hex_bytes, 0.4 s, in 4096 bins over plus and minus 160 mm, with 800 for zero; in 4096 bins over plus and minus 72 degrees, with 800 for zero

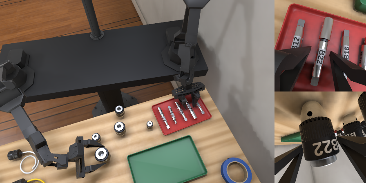R -171 790 153, 87 47 17, -19 0 98, 66. L 220 847 390, 15 87 -47, -95 -1 -32, 38. Camera 865, -3 87 49, 100 4 0

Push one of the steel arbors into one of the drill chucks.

7F78048038037F97FE36E7FF801800802808805D28
